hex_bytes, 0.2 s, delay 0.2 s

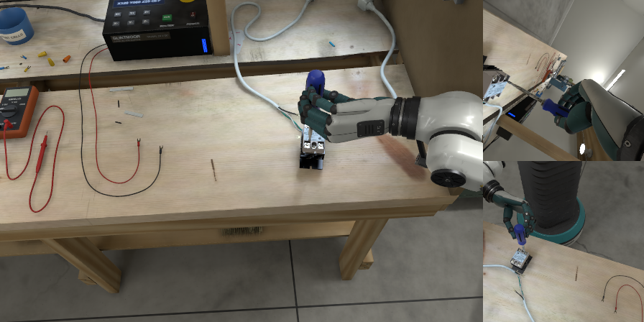R 100 552 465, -52 21 83, -83 9 -54, 21, tips 15 27 125, 22 62 126, 3 63 126, -11 62 121, -27 59 109. Camera 770, -5 85 53, 100 6 0

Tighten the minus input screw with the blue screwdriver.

8348048127FC7FF814ED9800800800800800800800800800800800800800800800
